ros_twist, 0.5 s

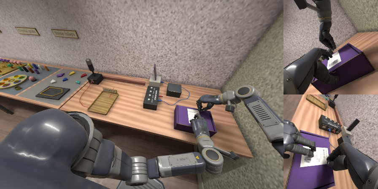R 624 -107 121, 0 1 -100, 25 97 0, 0, tips 15 41 124, 21 51 126, 4 50 125, -12 51 121, -28 90 109. L 517 -107 89, 55 16 -82, -79 -22 -57, 69, tips 15 -5 124, 24 -89 126, 6 -89 126, -10 -40 66, -22 -39 59. Base. Head 30 44. Camera 105 39 627, 62 36 -70, 50 -87 0

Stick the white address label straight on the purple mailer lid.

right_twist: {linear: {x: 0.005, y: 0.000, z: -0.049}, angular: {x: 0.00, y: 0.00, z: 0.00}}
right_gripper: {position: 0.000}
right_thumb: {thumb_x: 0.000, thumb_y: 0.000, thumb_z: 0.000}
right_index: {index_x: 0.000, index_y: 0.000, index_z: 0.000}
right_middle: {middle_x: 0.000, middle_y: 0.000, middle_z: 0.000}
right_ring: {ring_x: 0.000, ring_y: 0.000, ring_z: 0.000}
right_little: {little_x: 0.000, little_y: 0.000, little_z: 0.000}
left_twist: {linear: {x: -0.094, y: 0.052, z: 0.085}, angular: {x: 0.00, y: 0.00, z: 0.00}}
left_gripper: {position: 0.070}
left_thumb: {thumb_x: -0.001, thumb_y: 0.002, thumb_z: 0.000}
left_index: {index_x: 0.000, index_y: 0.000, index_z: 0.000}
left_middle: {middle_x: 0.000, middle_y: 0.000, middle_z: 0.000}
left_ring: {ring_x: 0.000, ring_y: 0.000, ring_z: 0.000}
left_little: {little_x: 0.000, little_y: 0.000, little_z: 0.000}
cmd_vel: {linear: {x: 0.000, y: 0.000}, angular: {z: 0.000}}
head: {pan: 0.00, tilt: 0.00}
